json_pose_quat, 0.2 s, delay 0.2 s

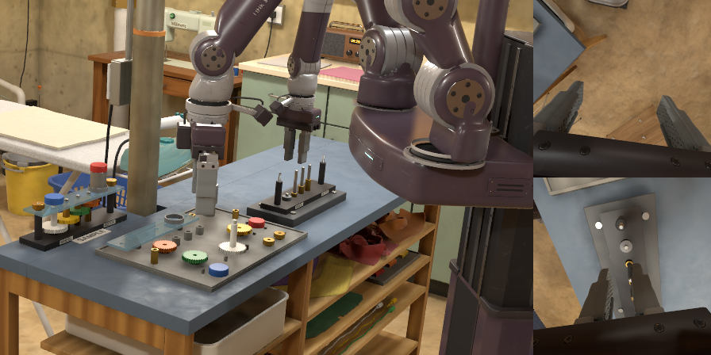R 170 -525 147, 0 0 -100, 79 -61 0, 26. L 445 192 275, 0 0 -100, 0 100 0, 94. Base. Camera 551 1513 712, -15 -95 -29, -99 13 8
{"right": {"position": [0.170, -0.525, 0.147], "rotation": [0.002, -0.898, -0.440, 0.002], "gripper": 0.026}, "left": {"position": [0.445, 0.192, 0.275], "rotation": [0.001, 0.000, -1.000, -0.001], "gripper": 0.094}, "base": [0.000, 0.000, 0.000]}

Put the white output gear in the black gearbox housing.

{"right": {"position": [0.224, -0.437, 0.143], "rotation": [0.003, -0.898, -0.440, 0.002]}, "left": {"rotation": [0.001, 0.000, -1.000, 0.000]}}
